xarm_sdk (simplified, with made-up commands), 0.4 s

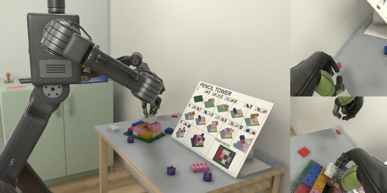R 426 146 97, 0 0 -100, 79 61 0, 25, tips 15 27 124, 23 68 125, 6 68 125, -10 42 56, -22 42 51. L 504 316 145, 1 0 -100, -100 10 -1, 2, tips 18 -35 107, 18 -60 108, 6 -43 74, -10 -40 66, -22 -39 60. Base. Camera 68 -1175 549, 24 94 -26, 97 -24 3
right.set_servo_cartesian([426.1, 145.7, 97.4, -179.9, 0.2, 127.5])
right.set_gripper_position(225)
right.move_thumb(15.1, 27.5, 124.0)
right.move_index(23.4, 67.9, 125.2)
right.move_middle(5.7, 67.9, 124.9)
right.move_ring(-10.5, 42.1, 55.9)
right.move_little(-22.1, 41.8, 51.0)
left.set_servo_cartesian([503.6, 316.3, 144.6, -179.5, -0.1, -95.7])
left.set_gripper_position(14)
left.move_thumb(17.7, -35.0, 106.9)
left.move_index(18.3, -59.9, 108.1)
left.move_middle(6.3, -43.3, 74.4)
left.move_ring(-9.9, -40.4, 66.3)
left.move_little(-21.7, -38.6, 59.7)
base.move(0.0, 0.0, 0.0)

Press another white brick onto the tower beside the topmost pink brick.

right.set_servo_cartesian([421.5, 147.6, 90.5, -180.4, -1.2, 128.0])
right.set_gripper_position(95)
right.move_thumb(18.5, 60.6, 110.8)
right.move_index(21.4, 49.9, 119.3)
right.move_middle(5.3, 51.9, 118.6)
right.move_ring(-10.7, 42.3, 55.7)
right.move_little(-21.6, 41.8, 50.9)
left.set_servo_cartesian([503.5, 317.0, 144.3, -179.5, -0.1, -95.7])
left.set_gripper_position(12)
left.move_thumb(17.8, -35.1, 106.9)
left.move_index(18.3, -59.5, 108.0)
left.move_middle(6.2, -43.3, 74.6)
left.move_ring(-10.0, -40.4, 66.5)
left.move_little(-21.5, -38.6, 59.7)
